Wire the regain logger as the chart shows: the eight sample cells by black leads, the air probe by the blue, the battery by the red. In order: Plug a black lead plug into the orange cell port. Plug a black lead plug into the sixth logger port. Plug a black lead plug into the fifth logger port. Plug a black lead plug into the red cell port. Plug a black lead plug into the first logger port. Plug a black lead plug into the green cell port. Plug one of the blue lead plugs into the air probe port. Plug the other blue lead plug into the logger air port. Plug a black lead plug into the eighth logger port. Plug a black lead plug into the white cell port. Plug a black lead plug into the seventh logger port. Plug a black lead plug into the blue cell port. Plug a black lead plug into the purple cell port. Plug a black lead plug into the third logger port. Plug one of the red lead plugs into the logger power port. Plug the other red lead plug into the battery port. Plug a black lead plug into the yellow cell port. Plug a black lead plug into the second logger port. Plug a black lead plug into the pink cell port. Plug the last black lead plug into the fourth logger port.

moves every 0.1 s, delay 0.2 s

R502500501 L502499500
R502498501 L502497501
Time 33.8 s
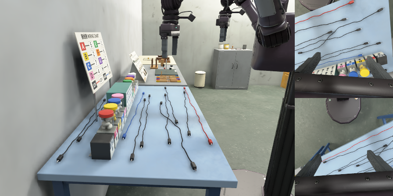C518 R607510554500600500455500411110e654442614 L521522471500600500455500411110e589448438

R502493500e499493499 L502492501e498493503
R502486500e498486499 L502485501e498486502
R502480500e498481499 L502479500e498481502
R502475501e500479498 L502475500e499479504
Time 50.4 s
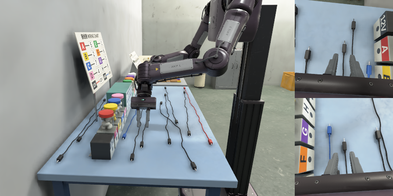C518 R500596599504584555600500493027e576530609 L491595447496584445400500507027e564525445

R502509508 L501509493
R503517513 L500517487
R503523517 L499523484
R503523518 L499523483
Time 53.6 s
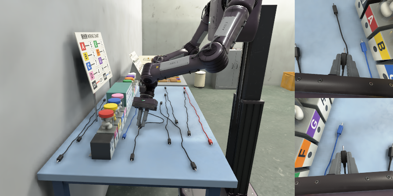C518 R496600604482584552595500533013e577525622 L487599463476584451410500545013e558518440

R494495499500482501500 L496494535500519500500
R494495498500482501500 L497494535500518500500
R494495498500482500500 L497494535500518500500
R494494498500481500500e498487515 L497494535501519500500
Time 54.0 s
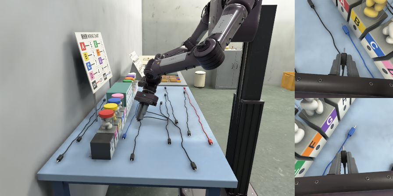C518 R493598604468584544581500558013e576519631 L486597479463584460427501568013e553515441

R495494498500481500500 L497494535501518500500
R495495498500482500500 L497494536500518500500
R494495498499482500500 L497494536500519500500
R495495497499482500500 L497494536501519500500
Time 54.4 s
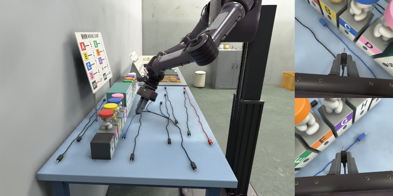C518 R490596603457584534561500579013e576512638 L484595495453584472449501586013e547512443

R496494497500481500500 L497495536501518500500
R496494497500481500500 L498495535500518500500
R495495497500482500500 L498494535500518500500
R495497497500483501500 L498495534501518500500
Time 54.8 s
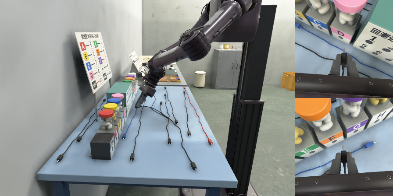C518 R488594602449584519536500593013e576506644 L482593511447584487476500597013e541508448

R495501497500485501500 L497501529501515500500
R496507497500488500500 L497507523501512500500
R495515499500492500500 L496515514500508501500
R494521499500496500500 L495522507500504501500
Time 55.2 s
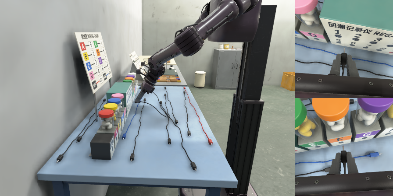C518 R485594601446584507512500599013e575503645 L481593525446584500500500600013e537505453

R495521499 L496521503
R497516499 L497515500
R500507498 L499507498
R502501499 L501502498
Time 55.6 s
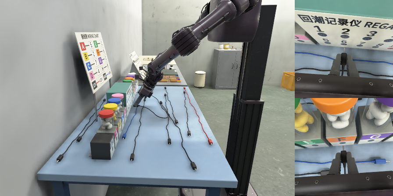C518 R482603601446584503506500600013e573506642 L478601529445584503506500600013e536506458

hold
hold
hold
hold
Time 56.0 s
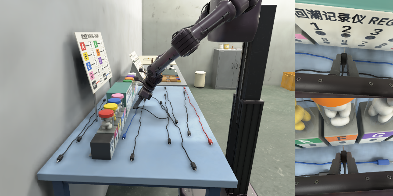C518 R482604601446584503506500600013e573507641 L478603529445584503506500600013e536507459

R500498498
L501499498
hold
hold
hold
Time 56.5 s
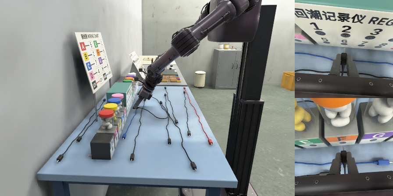C518 R482604600446584504507500600013e573507641 L478603528445584503506500600013e536507458

R500499499 L499500499
R498499499 L497500499
R497499499 L496499499
R497499500 L495499499
R496499500 L496499499
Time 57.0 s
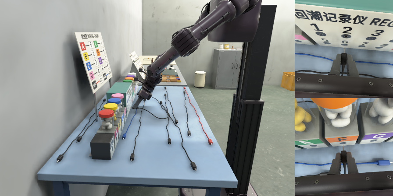C518 R481604600446584503507500600013e572507641 L477603528445584503506500600013e536507459

R496499499 L496499500
R496499499 L496499499
R495498499 L495499500501501500500
R494498499 L494499500
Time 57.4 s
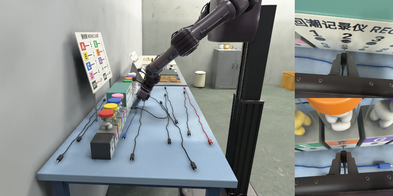C518 R479604600446584504507500600013e571507640 L475603528446584503506500600013e536506460

R492498499 L494499500
R492498500 L493499500
R492498500 L492499500
R490498500 L491499500
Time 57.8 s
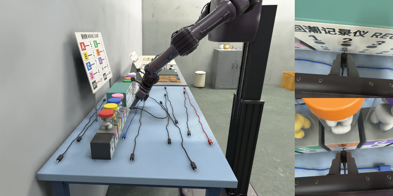C518 R478604601447584504507500600013e570507639 L473603528446584504507500600013e535506461

R489498500 L489499500
R488498500 L488499500
hold
R493498499 L493499500
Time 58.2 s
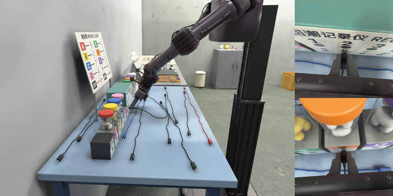C518 R477604601447585504506500600013e568508638 L472603528447585504507500600013e535506462

R495498499 L495499500
R497498499 L497499500
R498498499 L499499500
R500498499 L501499499
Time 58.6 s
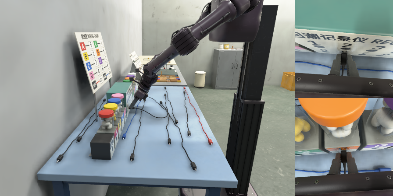C518 R477604601447585504506500600013e569508638 L472603528446584504507500600013e535506462

R502497499 L503499499
R503497499 L504498499
hold
hold
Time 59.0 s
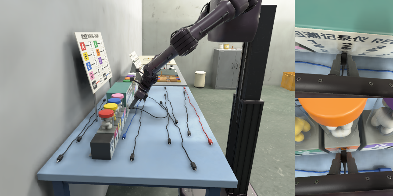C518 R477605601446584504507500600013e570507639 L472603528446584504507500600013e535506460

R503497499500500501514 L504498499500500500514
R503497499500500501512 L504498499500500500512
hold
hold
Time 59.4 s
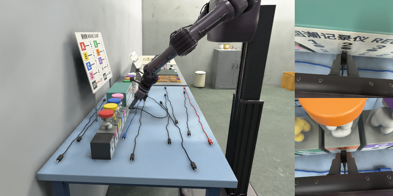C518 R477605601446584503507500600013e570507639 L472603528446584504507500600013e535506460

hold
hold
R501498499 L500499499
R504493499 L503494499
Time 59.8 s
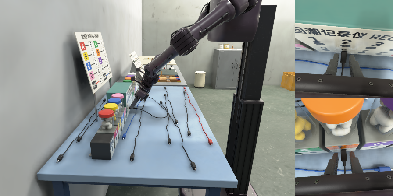C518 R478604601445584503507500600025e570507639 L473603528446584504507500600025e535506460

R508487498500501500500 L508487496500498500500
R513482497500503500500 L513482491500496500503
R514482496500506500503 L514482483500494500500
R511487494500511500500 L510487473500490500500
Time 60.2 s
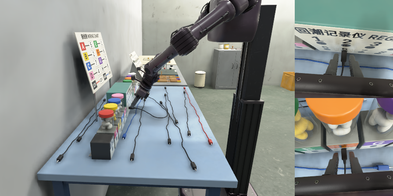C518 R480600600445584504508500600025e573505642 L475599528446584503505500600025e536505456

R507492491500514500500 L505493465500486500500
R504497490500516500500 L502498459500483500500
R503499491501518500500 L501500457500482500500
R504500490500519499500 L502500457500482500500
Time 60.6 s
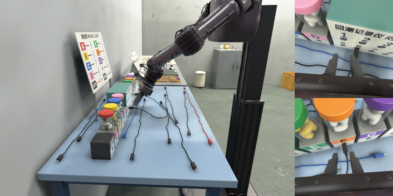C518 R484595597447584513525501597028e573508641 L478594515446584493487500599028e540506447

R504499491500518500500 L502500456500481500500
R505499491501518500500 L503500456499481500500
R504499491500518500500 L503500457499482500500
R504499491500518500500 L502500458500482500500
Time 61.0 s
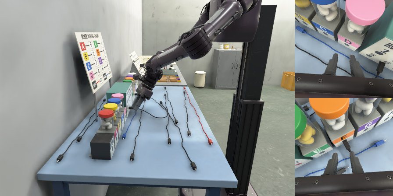C518 R485595594453584528551500586028e571515632 L479595495450584478459499591028e546508440

R504499491500519500500 L502500457500481500500
R505500490500518500500 L503500458500482500500
R505499490501518500500 L503500458500482500500e506501496
R505499490501518500500 L503499458499482500500
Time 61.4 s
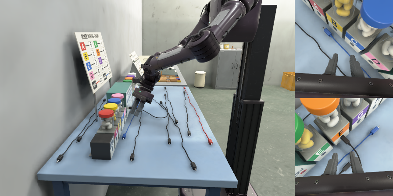C518 R486595589463584540574501567028e571522622 L479595476459584465435500576028e551510436

R505499490500518500500 L504499459499482500500
R505500491500518500500 L504500459500482500500
R505499491500518500500 L504500459500482500500
R505499490500518500500 L503499459500482500500
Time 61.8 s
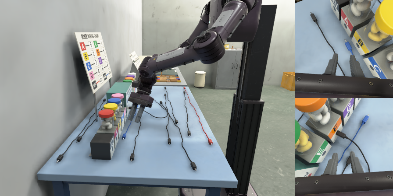C518 R488595585476584549590500544028e569526610 L480595457470584455417500555028e554510434

R505499490500518501500 L504499460500482500500
R505499490500518501500 L504499460499481500500
R505499491500517500500 L504499463499482500500
R504499492500515500500 L503499468500485500500
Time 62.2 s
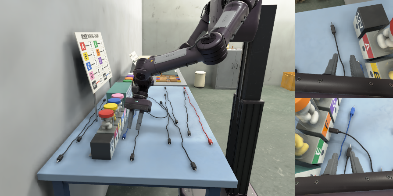C518 R490595580490584553598500517028e566527601 L481595438484584448404500530028e555511433

R504499494500512500500 L503499475500489500500
R504499497500508500500 L502498484500493500500
R503499499500504500500 L502498492499496500500
L502498498499498500500
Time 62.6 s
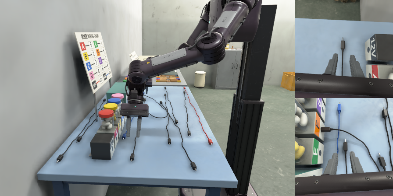C518 R491595576502584554600500496028e564527594 L482596425495584446400500509028e554510434

hold
hold
hold
hold
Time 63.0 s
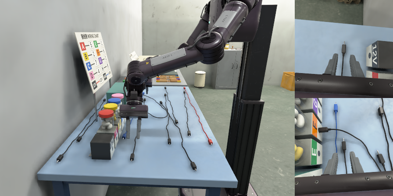C518 R492595576503584554600500494028e564527594 L482596423497584446400500506028e554510434

hold
R501500502 L502498502
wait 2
R502499501
hold
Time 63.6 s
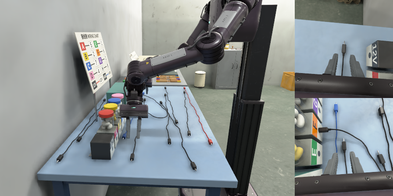C518 R491595576503584554600500494028e564527594 L482595424497584446400500506028e554510434

hold
R501503504 L501502498
R502508508 L501507495
R502516514 L501515489
R503523518 L500522485500499501500
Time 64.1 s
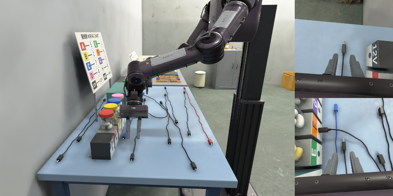C518 R492596577503584554600500494028e564527595 L482597423497584446400501506028e553510434

R502523518 L500522485
R502519516 L500519488
R502513511 L500513492
R502508507 L501507495
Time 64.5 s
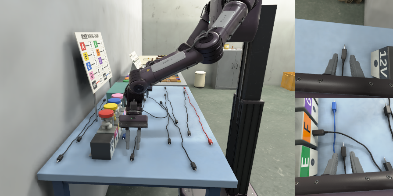C518 R492606584504584555600500494028e564527596 L482606416497584446400500505028e552510436

R501504503 L502502497
L502500500
hold
R501499501500500500472 L502498501500500500472
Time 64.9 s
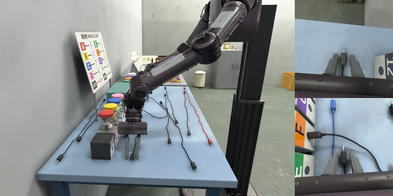C518 R492610587503584554600500494028e563527596 L481610414497584446400500505028e551511437

L501498501
L501499501
hold
hold
hold
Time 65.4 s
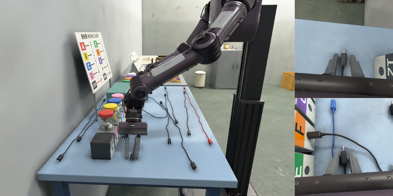C518 R492610587504584555600500494013e563526596 L481610414497584446400500505023e551511437

hold
hold
R501495498 L502494504
R501490494 L502489508
R501484489500497500500 L502484510500503500500
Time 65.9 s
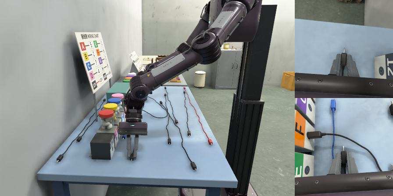C518 R492610587504584555600500494013e563527596 L481610414497584446400500505013e552510437

R499480483499494500500 L501481512500506500500
R498481480500490500500 L500484512500510500500
R498485478500487500500 L498488511500514500500
R496489477500484500500 L498492510500516500500
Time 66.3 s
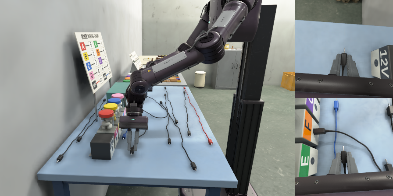C518 R491602580500584554600500501013e564527596 L481603419493584446401499512013e555509432

R495491477500482500500 L498494509500517500500
R495492476500482500500 L498494508500519500500
R496493476499482500500 L497494508500519500500
R496494475499481500500 L498494509500518500500
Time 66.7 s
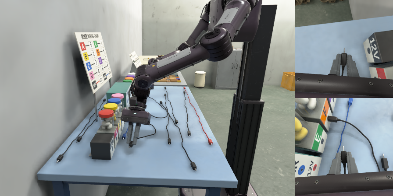C518 R489598569486584553597500526013e563526596 L480600422480584450407500537013e558505425

R496495475500482501500 L498494509500518500500
R496495475500482501500 L497494509500519500500
R496496474500482500500 L497494509500519501500
R495496474499481500500 L498494510500519501500
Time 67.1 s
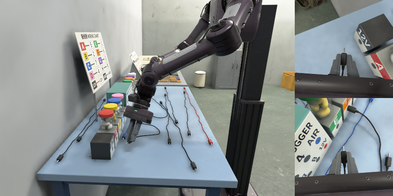C518 R487595558471584547585500552013e560524596 L478598426467584457422500562013e561499419

R496495474499481500500 L498494510500518500500
R497495474500482500500 L498494509500518500500
R497496473500482500500 L498494509500519500500
R496495474499482500500 L499495510500519500500
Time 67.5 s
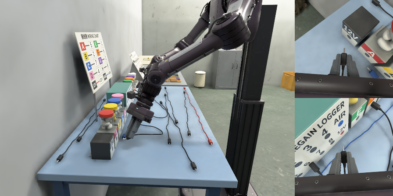C518 R484594546459584536567500575013e556522595 L477596430456584468443500582013e564494415

R497495474499482500500 L499495510501518500500
R497496473500482500500e492494494 L499494509501518501500
R497496473500481500500 L499494510500519501500
R498495474500481500500 L499494510500518500500
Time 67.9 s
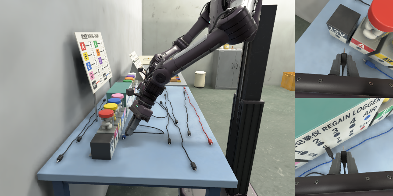C518 R482592533451584523543500590013e553519593 L476594434449584483468500595013e567490411

R497496475499483500500 L499496510500517500500
R496502478499485500500 L498501509500515500500
R496508483500488500500 L498507507500512500500
R495516490500492500500 L497516505500508500500
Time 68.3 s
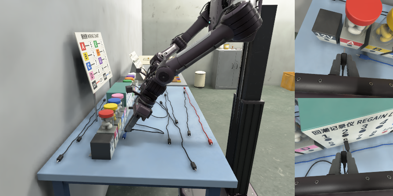C518 R480591521446584509517500599013e549515590 L475593438445584498496500600013e567488410

R495521495499496500500 L495522503500504500500
R496520499 L496520502
R498515501 L498515502
R500508502 L500507501
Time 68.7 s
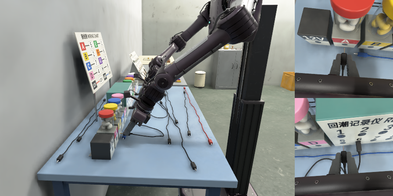C518 R478599517446584504507500600013e548514584 L473601439446584504506500600013e564493414

L501501501
hold
hold
hold
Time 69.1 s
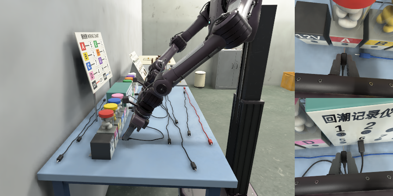C518 R477603517446584503507500600013e548514583 L472604440446584503506500600013e563495415

hold
hold
hold
R499499501 L499498501
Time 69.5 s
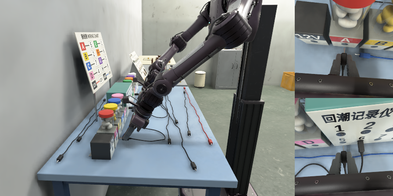C518 R477603517446584503507500600013e548514583 L472604440446584503506500600013e563495415

R496499501 L496499500
R495499501 L495499501500501500500
R496499501 L496499501
R496499501 L496499500
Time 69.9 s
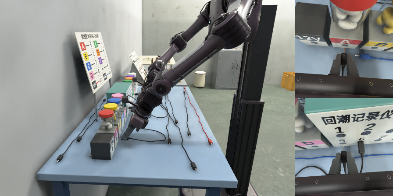C518 R476603517446584503507500600013e548514582 L471604440446584504506500600013e562495416

R496498501 L496498501
R496498501 L496498501
R495498501500500501500 L495498501
R494498501 L494498501
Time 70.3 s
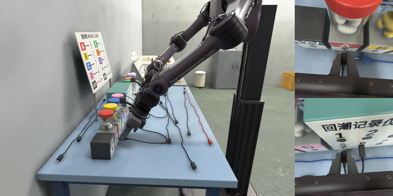C518 R474603517446584503507500600013e547513580 L469604440446584504507500600013e561496417

R494498501 L492498501
R493498501 L492497501
R492498501 L491498501
R490498501 L490498501500499502500
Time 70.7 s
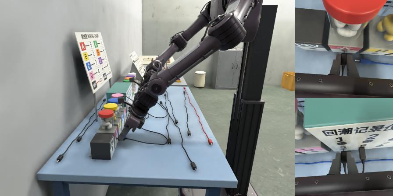C518 R472603517446584504507500600013e547513578 L467604440447585504507500600013e560497418

R489498501 L489498501
L489498501
L493497501
R494498501 L494497501
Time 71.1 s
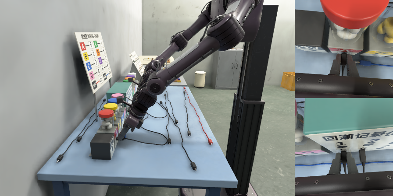C518 R471603517447585504506500600013e547512577 L466604440447585504507500600013e558497420

R496498501 L496497501
R498498501 L498497501
R500498501 L500497501
R502498501 L502497501
